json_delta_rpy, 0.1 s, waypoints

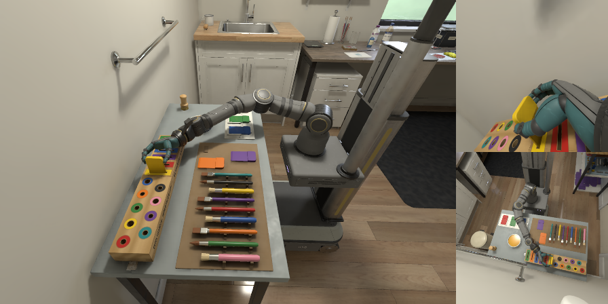R 687 295 98, 1 99 -10, 100 -1 1, 51, tips 13 7 105, 20 71 105, 5 71 105. Base. Camera 444 789 577, 1 -75 -66, -100 -2 1

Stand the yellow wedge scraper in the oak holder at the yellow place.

{"arm": {"position": {"x": -0.3, "y": -0.3, "z": -11.7}, "grip": 0.45, "thumb": {"thumb_x": 0.5, "thumb_y": 17.5, "thumb_z": -2.0}, "index": {"index_x": -0.4, "index_y": -7.4, "index_z": -0.2}, "middle": {"middle_x": -0.2, "middle_y": -9.6, "middle_z": -1.5}}, "base": {"forward": 0.2, "left": -0.3, "turn_left": 0.0}}
